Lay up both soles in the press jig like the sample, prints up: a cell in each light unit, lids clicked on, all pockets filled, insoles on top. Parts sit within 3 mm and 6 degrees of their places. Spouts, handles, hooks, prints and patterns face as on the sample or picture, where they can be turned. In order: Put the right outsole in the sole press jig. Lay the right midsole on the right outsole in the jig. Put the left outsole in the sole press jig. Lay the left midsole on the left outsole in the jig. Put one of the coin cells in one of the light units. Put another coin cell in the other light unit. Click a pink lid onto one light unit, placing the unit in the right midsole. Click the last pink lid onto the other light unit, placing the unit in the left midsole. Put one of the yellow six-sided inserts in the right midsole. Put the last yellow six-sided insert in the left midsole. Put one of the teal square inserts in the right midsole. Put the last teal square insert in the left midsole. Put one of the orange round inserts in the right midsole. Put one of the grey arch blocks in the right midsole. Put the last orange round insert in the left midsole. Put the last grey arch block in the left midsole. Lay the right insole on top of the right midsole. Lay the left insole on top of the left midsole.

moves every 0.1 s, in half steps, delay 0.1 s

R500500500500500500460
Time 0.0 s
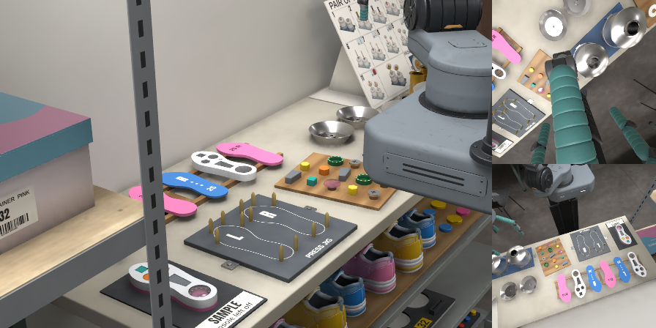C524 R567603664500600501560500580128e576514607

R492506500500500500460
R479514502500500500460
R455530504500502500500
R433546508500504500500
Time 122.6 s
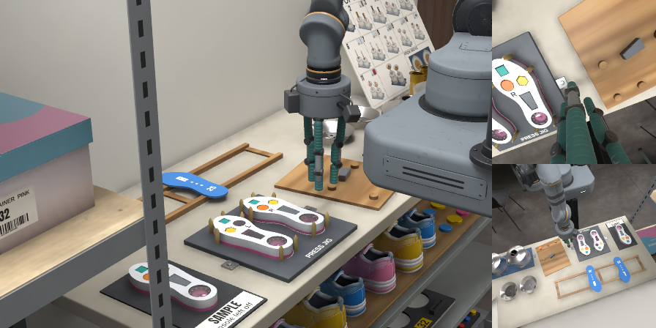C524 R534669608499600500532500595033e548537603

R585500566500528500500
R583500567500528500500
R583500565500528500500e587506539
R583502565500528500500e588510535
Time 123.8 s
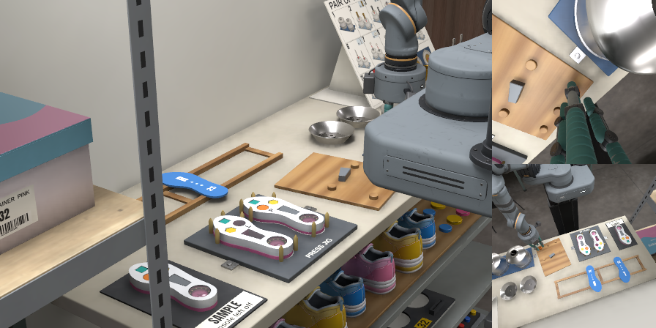C524 R574674640500600499567500574033e581543627

R500500500
R500502500
R499510502
R500516506
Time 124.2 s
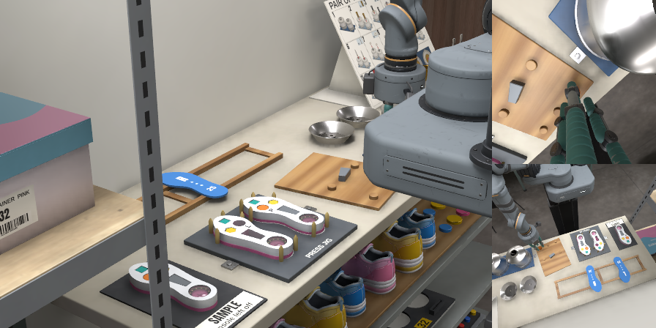C524 R574675640500600500567500574033e581543627

R501516504
R501512502500500500484
R500508500
R500504500
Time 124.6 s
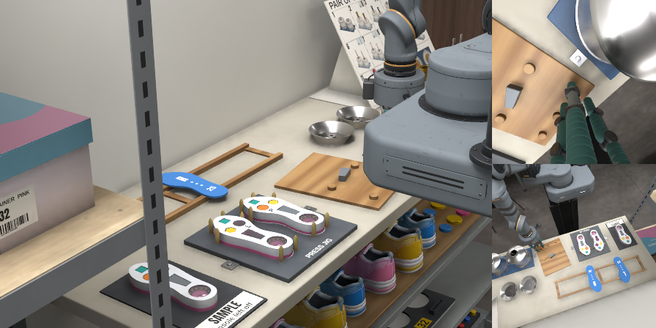C524 R574678640500600499567500574033e580546629

hold
hold
hold
R500500500500500500495
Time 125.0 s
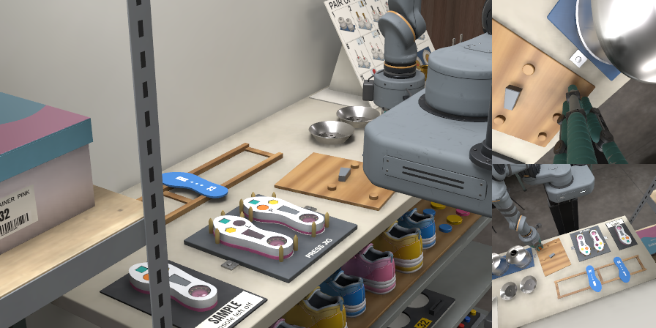C524 R574678640500600500567500574021e580546629

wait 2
R500484500
R495464496
R474450480
R451448461500498500500
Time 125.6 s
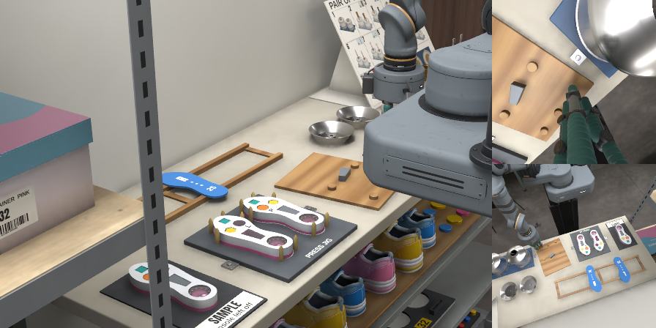C524 R573673640500600500567500574021e581543627

R428466446500496500500
R416488437498496499500
R411498433498494499500
R410500435500494500500
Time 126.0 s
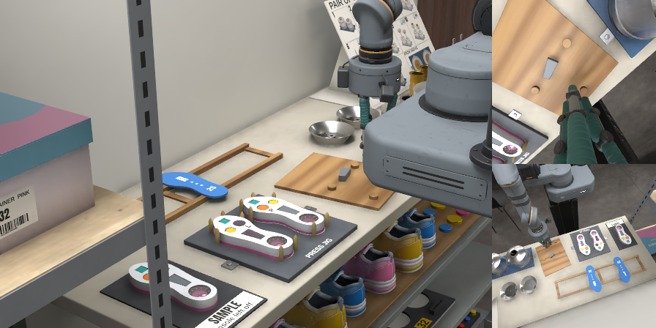C524 R557667628500600500565500576021e570536618

R410500435499494502500
R411500433499494502500e438504449
R411500433499494502500e439504445
R411500433500494500500e441504446
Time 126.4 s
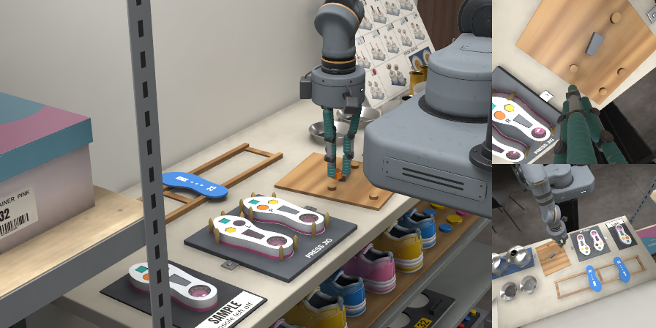C524 R538667613500600500561500579021e554536607

R411500433498494499500
R411502433498494499500
R410500435499494502500
R410500435499494502500
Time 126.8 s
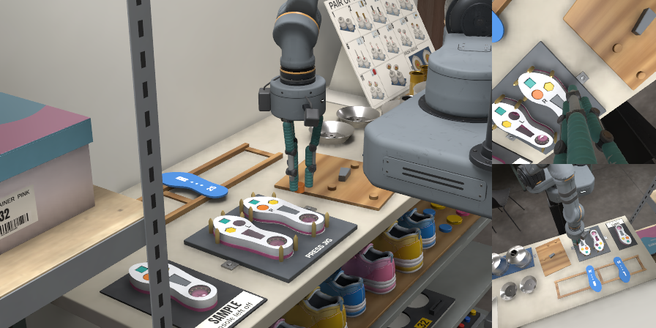C524 R518667598501600500558499582021e541538596

R411500433499494502500
R412502435
R421506442499496502500
R435512452
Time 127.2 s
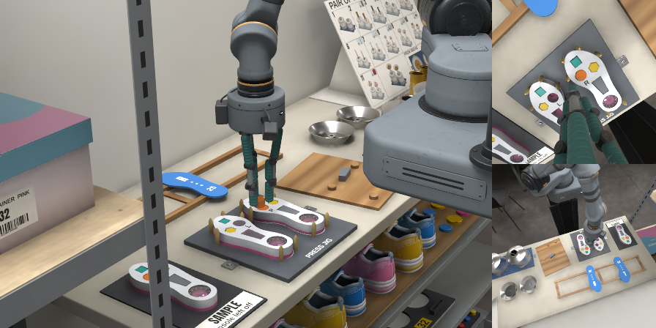C524 R499667584501600500555500584021e529541586

R462520473
R486522490
R498514499
hold
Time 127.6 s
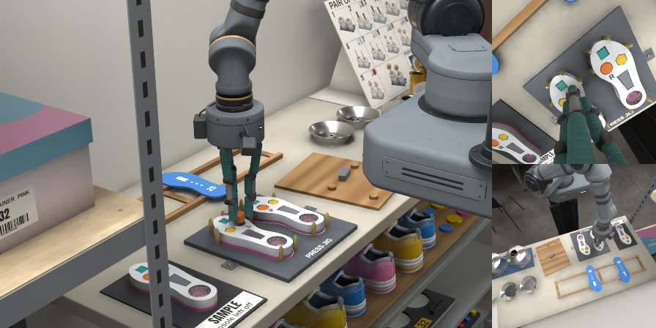C524 R492671579500600500554500584021e521545581

hold
hold
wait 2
R499502502
R499506502
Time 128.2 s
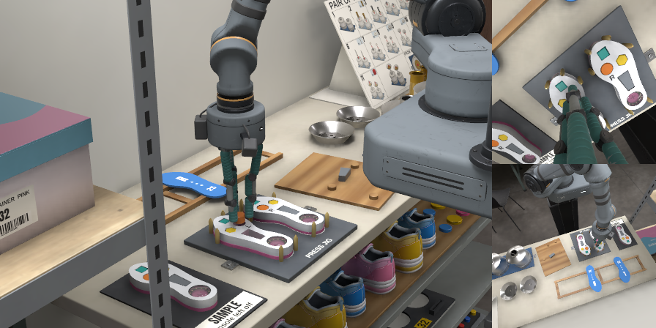C524 R492672579500600500554500584021e521546581

R500510500
R500510500
R500510500
R500510500
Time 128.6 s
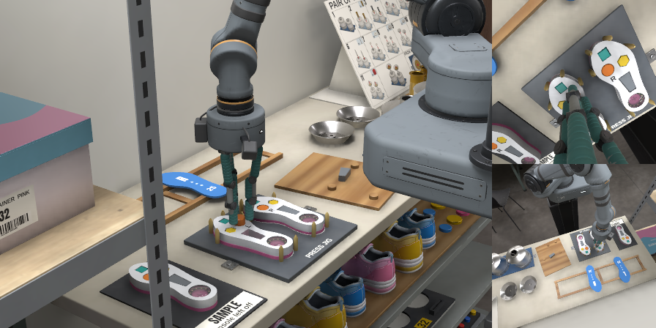C524 R492673579500600500554500584021e520547581

R499508498
hold
R500500500500500500510
R500500500500500500507
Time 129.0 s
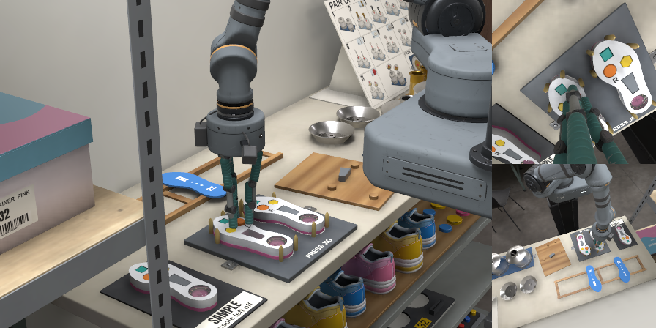C524 R492675579500600500554500584021e520548581

hold
hold
hold
hold
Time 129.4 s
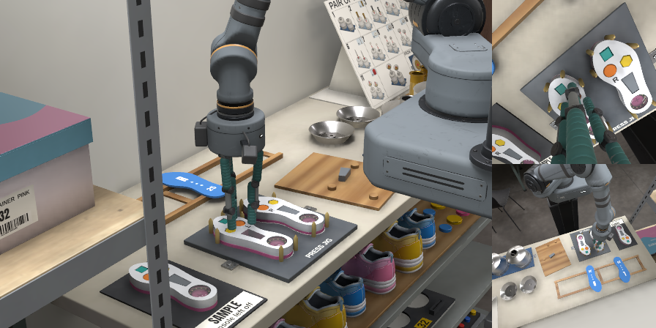C524 R492675579500600500554500584031e520548581

hold
hold
R503484503e516490502
R511470512500502500506
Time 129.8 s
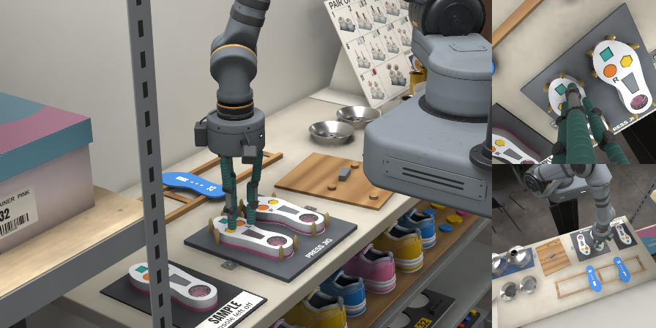C524 R492675579500600500554500584028e520548581

R533470537500508500500
R558482565500514500500
R572492581500524500500
R576498584498532499500
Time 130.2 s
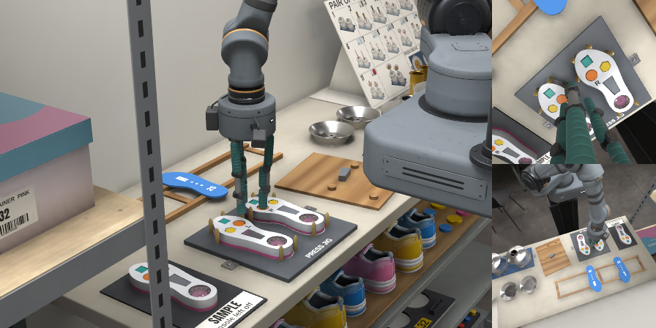C524 R499669586500600500559500581034e527543586

R576500582501536498500
R576500584501536498500
R576500584501536498500
R576500584500536500500
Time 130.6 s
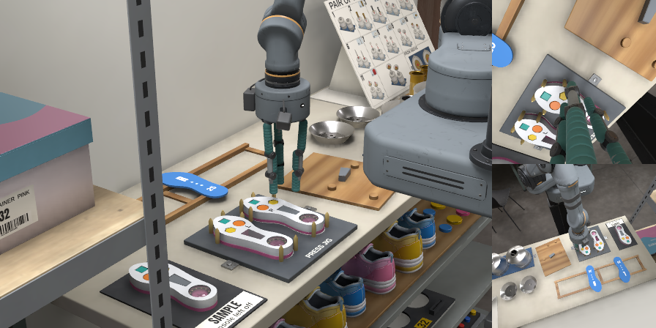C524 R515669605500600499577501564034e538540599

R576500582500536500500e565500556
R576500584501536498500e566500554
R576500584502536499500
R572502583502534499500
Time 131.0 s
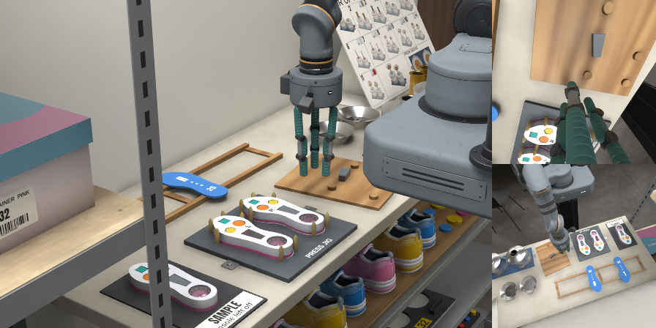C524 R532669623500600499591501541034e552540612

R564508574500526500500
R553516561500514500500
R532524534502506499500
R511524512
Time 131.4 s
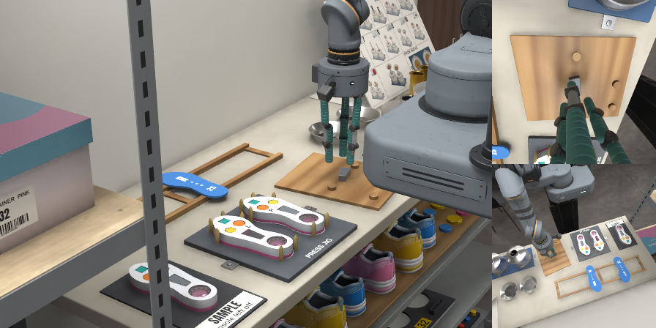C524 R546671639499600499597501522034e563542623

R499516502
hold
R500500500
hold
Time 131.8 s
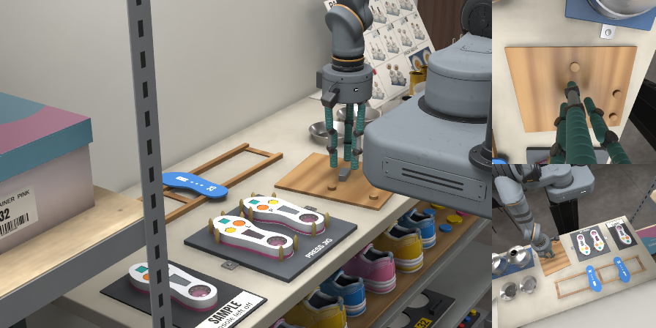C524 R548674641500600500598500522034e562545625

hold
R499510498
R499518498
R499518498
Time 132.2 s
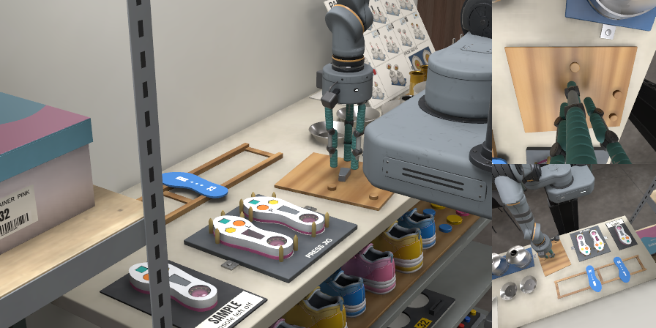C524 R548675640500600500598500522034e562546625

R500512500500500500484
R500508500
hold
hold
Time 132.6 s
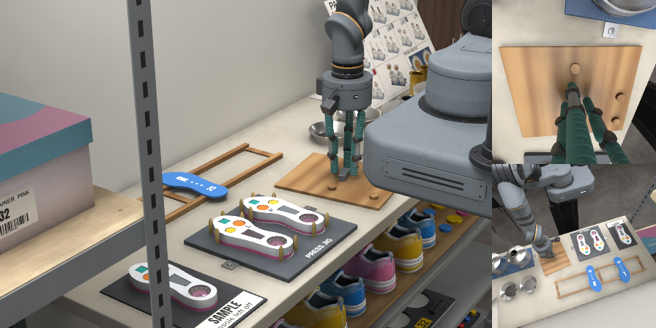C524 R547678640500600500598500522027e561548626

hold
R500484500
R497466495500500500495
R484452477500498500500
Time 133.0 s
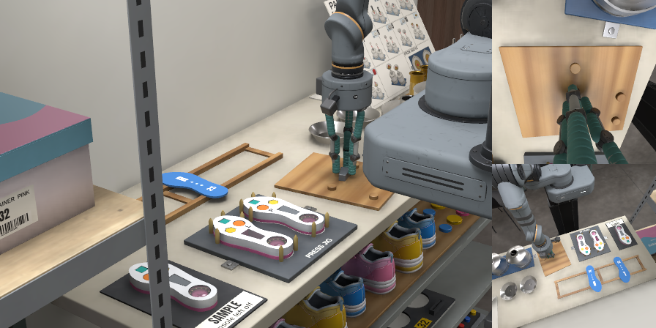C524 R547677640500600500598500522022e561547626

R468448453500492500500
R455464439500480500500
R452486434498468499500e470486454
R452498434498462499500
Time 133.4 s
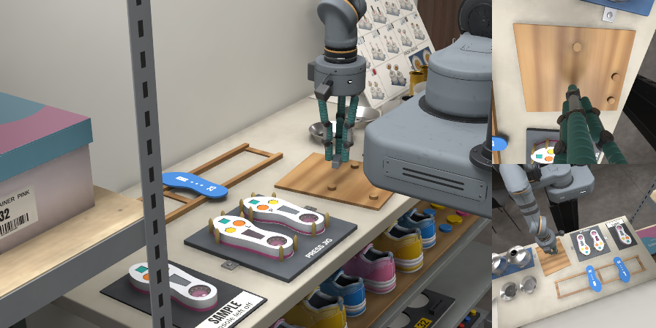C524 R541667632500600501596500529022e559538617

R454500435498462499500
R453500432498462499500
R453502432498462499500
R452502434499462502500
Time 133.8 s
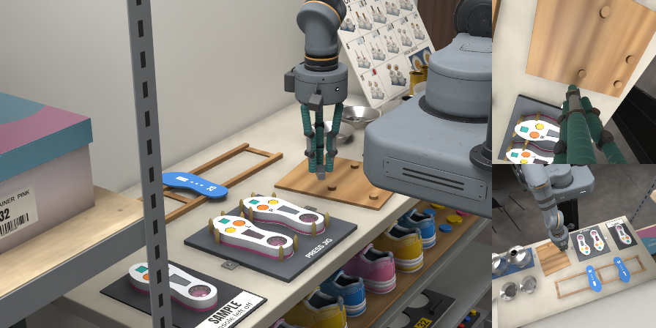C524 R531667617500600500584500554022e550538608

R452500434499462502500
R452498434498462499500
R452500434498462499500
R452502434500462500500
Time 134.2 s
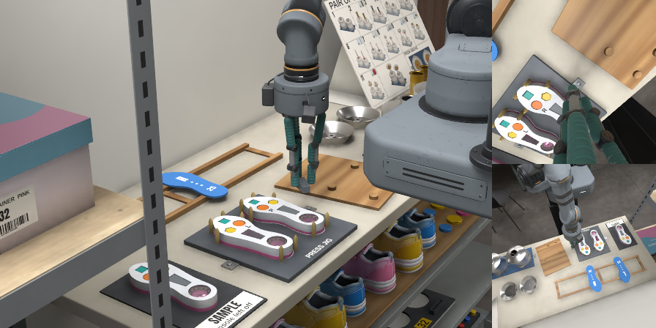C524 R521667603500600500565500576022e541538598

R452500434499464502500
R452498434499464502500
R454500435498462499500e473508457
R452500434498462499500
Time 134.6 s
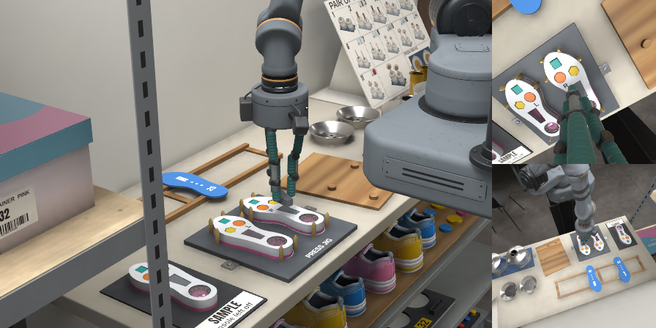C524 R511667588500600500542500591022e533538588

R452502434500464500500
R454506437499472502500
R458514442499484502500
R473520463
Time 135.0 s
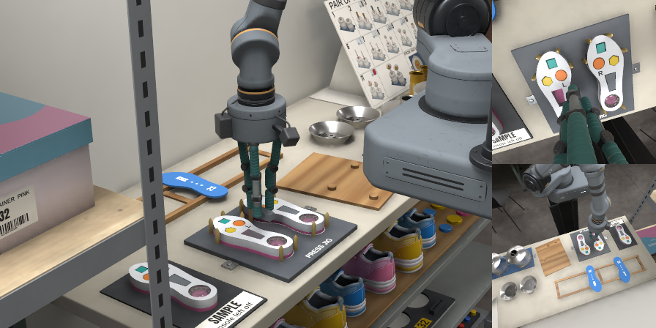C524 R500668574500600500517500599022e527541578

R489522487
R498514499498500501500
R501504502
hold
